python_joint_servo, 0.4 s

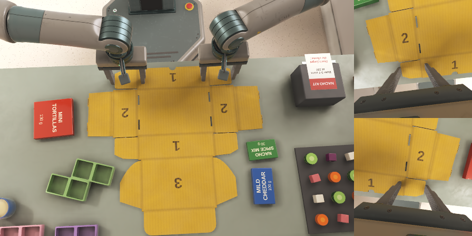R joints 97 23 -94 105 -85 89 -98, 559 -63 17, 0 -4 -100, -2 -100 4, 81. L joints 101 43 -99 111 95 -87 67, 564 218 17, 0 4 -100, -2 -100 -4, 81. Torso joints 529. Base. Camera 938 61 899, -27 2 -96, 6 100 1
right.servo_j([1.695, 0.408, -1.646, 1.837, -1.481, 1.558, -1.704])
right.gripper.move(0.081)
left.servo_j([1.758, 0.742, -1.736, 1.940, 1.664, -1.525, 1.168])
left.gripper.move(0.081)
torso.move(0.529)
base.move(0.000, 0.000, 0.000)

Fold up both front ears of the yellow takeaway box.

right.servo_j([1.735, 0.317, -1.668, 1.779, -1.449, 1.645, -1.677])
right.gripper.move(0.080)
left.servo_j([1.794, 0.658, -1.753, 1.930, 1.666, -1.608, 1.234])
left.gripper.move(0.080)
